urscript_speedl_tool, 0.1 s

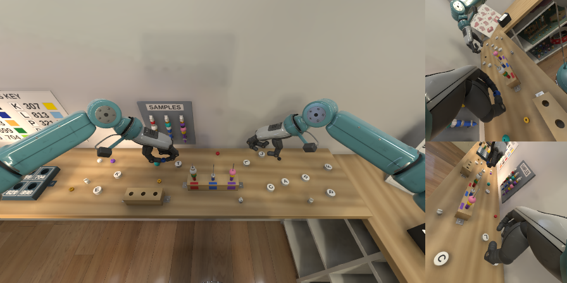R 174 441 383, 0 100 0, -90 0 44, 18, tips 17 24 106, 17 70 107, 6 43 74. L -158 429 338, 0 100 1, -98 0 -18, 3, tips 18 -33 106, 19 -59 108, 6 -44 64. Base. Head 0 45. Camera 549, 0 71 71, 100 0 0

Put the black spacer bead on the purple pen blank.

speedl(in_tool([-0.094, -0.053, 0.064, 0.00, 0.01, 0.68]), a=5) # right
rq_move(206) # right
set_thumb([0.000, 0.000, 0.000]) # right
set_index([0.000, 0.000, 0.000]) # right
set_middle([0.000, 0.000, 0.000]) # right
speedl(in_tool([0.038, -0.154, -0.051, 0.01, -0.02, 0.68]), a=5) # left
rq_move(255) # left
set_thumb([0.000, 0.000, 0.000]) # left
set_index([0.000, 0.000, 0.000]) # left
set_middle([0.000, 0.000, 0.000]) # left
set_base([0.000, 0.000, 0.00])
set_head([0.00, 0.00])
